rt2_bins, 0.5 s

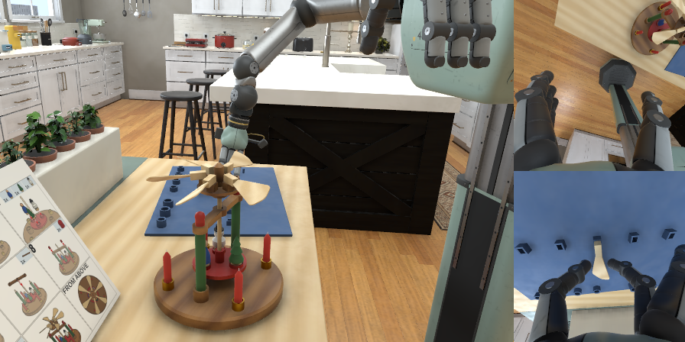R 448 -446 69, 21 2 -98, 21 98 6, 24, tips 0 -22 145, 23 103 129, 0 20 146, -23 102 129. L 418 299 479, 0 0 -100, 0 -100 0, 126, tips 0 76 145, 23 -74 147, 0 -74 147, -23 -74 147. Base. Camera 683 680 493, -26 -90 -34, -96 27 3

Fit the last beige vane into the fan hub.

0 129 130 120 128 128 128 206 128 128 128 128 128 128 128 128 128 128 128 128 128 128 128 128 128 128 0 128 128 128 128 128 128 128 128 128 128 128 128 128 128 128
